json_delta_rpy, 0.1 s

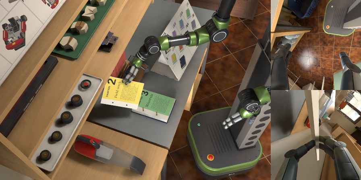R 648 -103 216, 68 67 -30, -34 64 69, 1, tips 0 -8 143, 12 10 146, -12 11 146. L 137 222 118, 28 1 -96, -96 -3 -28, 126, tips 0 75 145, 12 -74 147, -12 -74 147. Base. Camera 670 798 1485, -4 -55 -84, -98 19 -8

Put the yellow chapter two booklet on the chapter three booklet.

{"right": {"position": {"x": -22.0, "y": 6.0, "z": -8.6}, "rotation": {"roll": 3.2, "pitch": 3.2, "yaw": -2.5}, "grip": 0.00}}
